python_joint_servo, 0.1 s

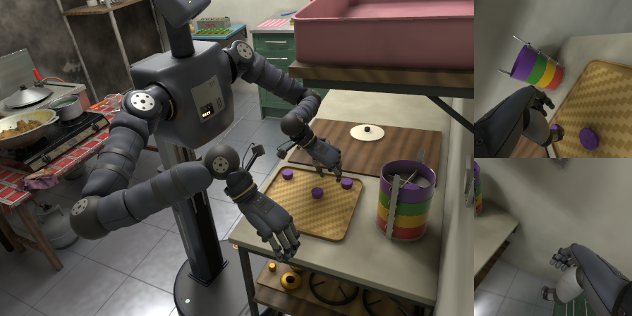R joints 54 62 -45 116 -126 81 -136, 539 -295 245, 0 0 -100, 100 0 0, 47, tips 15 16 124, 21 78 125, 4 79 125, -12 79 122, -28 81 109. L joints 40 35 -66 124 10 -100 56, 466 139 107, 6 28 -96, -100 9 -4, 26, tips 15 -18 124, 15 -75 125, 6 -44 74, -10 -40 66, -21 -39 60. Torso joints 780. Base. Camera 858 -731 833, -56 62 -55, 79 60 -14
right.servo_j([0.936, 1.081, -0.792, 2.022, -2.199, 1.407, -2.372])
right.gripper.move(0.047)
right.move_thumb(0.015, 0.016, 0.124)
right.move_index(0.021, 0.078, 0.125)
right.move_middle(0.004, 0.079, 0.125)
right.move_ring(-0.012, 0.079, 0.122)
right.move_little(-0.028, 0.081, 0.109)
left.servo_j([0.704, 0.609, -1.143, 2.161, 0.169, -1.749, 0.970])
left.gripper.move(0.026)
left.move_thumb(0.015, -0.018, 0.124)
left.move_index(0.015, -0.075, 0.125)
left.move_middle(0.006, -0.044, 0.074)
left.move_ring(-0.010, -0.040, 0.066)
left.move_little(-0.021, -0.039, 0.060)
torso.move(0.780)
base.move(0.000, 0.000, 0.000)

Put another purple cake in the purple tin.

right.servo_j([0.936, 1.081, -0.792, 2.021, -2.199, 1.405, -2.373])
right.gripper.move(0.048)
right.move_little(-0.027, 0.081, 0.109)
left.servo_j([0.642, 0.641, -1.239, 2.196, 0.083, -1.727, 0.939])
left.gripper.move(0.027)
left.move_thumb(0.016, -0.018, 0.124)
left.move_index(0.016, -0.076, 0.125)
left.move_middle(0.006, -0.044, 0.073)
left.move_little(-0.022, -0.039, 0.059)
